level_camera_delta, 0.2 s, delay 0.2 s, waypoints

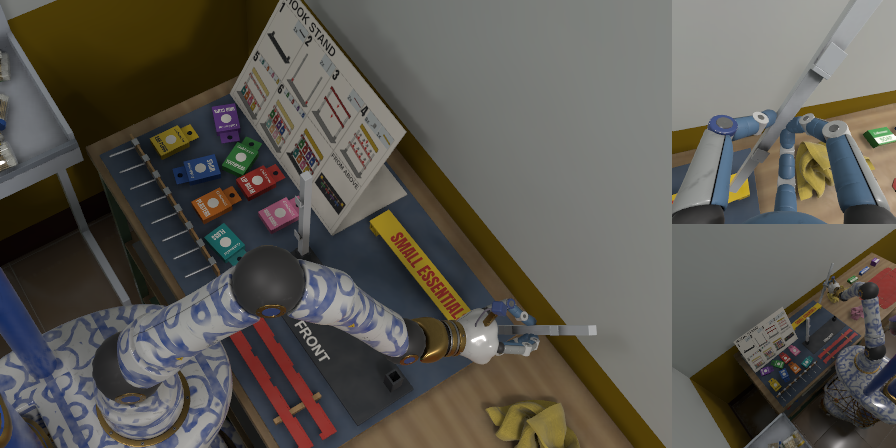R 406 1444 596, 92 33 21, 7 39 -92, 9, tips 0 -17 144, 5 8 141, -6 8 141. Base. Camera 1674, 4 87 48, 100 -5 0

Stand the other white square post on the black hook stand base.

R499499500500500500513t500530481i475480476m525481476 B494509500
